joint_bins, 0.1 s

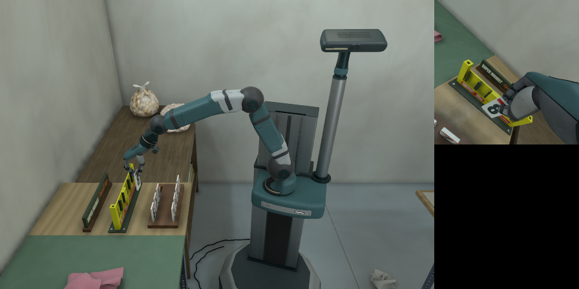R joints 68 18 92 33 4, 301 -550 1018, 3 2 -100, 33 -94 0, 2, tips 15 38 123, 21 55 124, 5 54 124. Torso joints 519. Base. Camera 1218 105 1803, -81 -27 -52, -31 95 -1

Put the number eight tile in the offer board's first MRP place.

127 128 127 128 128 1 128 128 128 128 128 128 128 128 128 128 128 128 128
